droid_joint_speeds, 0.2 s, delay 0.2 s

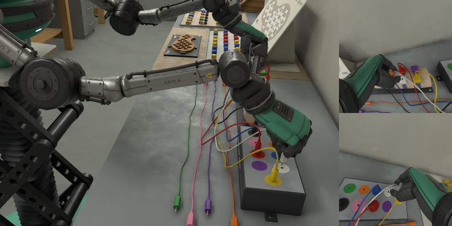R joints 54 13 -15 55 18 -62 28, 717 -236 113, 10 25 -96, 95 -31 2, 0, tips 17 37 124, 16 59 125, 7 45 62, -10 43 56, -22 42 50. L joints 53 13 -33 73 16 -73 50, 676 108 155, 11 -25 -96, -95 -31 -3, 0, tips 17 -38 124, 17 -59 125, 7 -45 63, -10 -43 56, -22 -42 51. Torso joints 309. Base. Camera 555 -814 508, -12 86 -49, 99 14 1

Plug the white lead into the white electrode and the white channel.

[0.00, -0.01, 0.00, 0.00, -0.01, 0.00, 0.01, 1.00, -0.005, -0.004, 0.004, 0.000, -0.005, -0.003, 0.000, 0.000, 0.000, 0.000, 0.000, 0.000, 0.000, 0.000, 0.000, -0.01, 0.01, 0.00, 0.01, 0.00, 0.00, 0.00, 1.00, 0.000, 0.000, 0.000, 0.000, 0.000, 0.000, 0.000, 0.000, 0.000, 0.000, 0.000, 0.000, 0.000, 0.000, 0.000, 0.000, 0.000, 0.000, 0.00]
